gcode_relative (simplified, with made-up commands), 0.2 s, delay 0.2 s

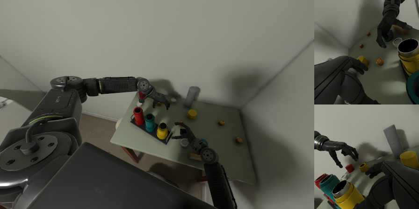R 395 35 116, -9 94 -34, 100 9 0, 76, tips 13 -5 105, 20 83 105, 5 84 105, -9 34 55, -18 33 50. L 496 164 144, 0 -5 -100, -30 95 -4, 73, tips 12 3 104, 20 -82 105, 5 -82 105, -8 -34 55, -18 -33 50. Base. Head 23 52. Camera 123 31 676, 57 24 -78, 39 -92 0

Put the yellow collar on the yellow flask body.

T2 G91 G1 X27.0 Y13.6 Z-9.8 A0.6 B0.2 C8.1 S73.0
